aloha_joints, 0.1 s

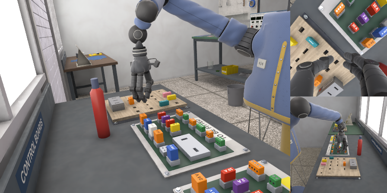R joints 127 26 -117 107 -71 28 122, 729 -84 1037, 1 1 -100, 70 72 2, 28, tips 0 -26 177, 15 25 178, -15 25 178. Torso joints 577. Base. Camera 932 838 1330, -21 -93 -30, -96 25 -11
[2.221, 0.454, -2.037, 1.863, -1.237, 0.494, 2.132, 0.19, 0.000, -0.026, 0.177, 0.015, 0.025, 0.178, -0.015, 0.025, 0.178, 0.577, 0.000, 0.000, 0.000]

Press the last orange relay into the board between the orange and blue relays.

[2.231, 0.514, -2.071, 1.850, -1.271, 0.491, 2.257, 0.19, 0.000, -0.026, 0.177, 0.015, 0.024, 0.178, -0.015, 0.024, 0.178, 0.577, 0.000, 0.000, 0.000]
